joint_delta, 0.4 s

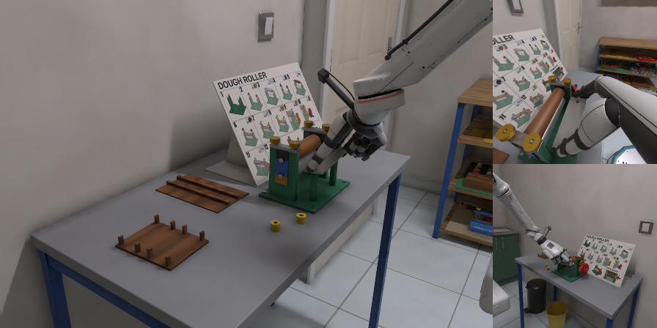R joints -14 6 133 -85 55 155, 579 -47 111, 54 -1 -84, -2 -100 0, 127, tips 21 -4 178, 34 145 178, 9 144 178, -14 59 83, -31 59 75. Torso joints 483. Base. Camera 165 882 496, 54 -76 -38, -81 -58 1

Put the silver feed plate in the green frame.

R517504474571487420501t500494499i499494501m500500500r500498507l501498506 B500500500
